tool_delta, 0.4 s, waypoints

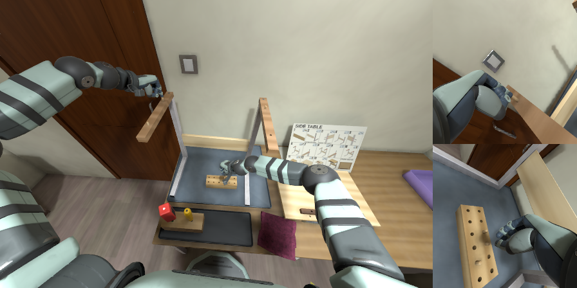R 47 714 422, 0 100 1, -54 0 84, 2, tips 12 32 104, 20 47 105, 6 46 105, -9 34 55. L -225 302 535, 22 94 27, -36 34 -87, 0, tips 18 -37 67, 14 -42 105, 5 -36 62, -8 -34 55. Base. Head 6 48. Camera 821, 0 74 67, 100 0 0

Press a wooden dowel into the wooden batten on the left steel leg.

R500500500500500500501t500499500i499500501m500500499r500500500 L498502507500500500500t500500500i499494501m500500500r500500500 B500500500
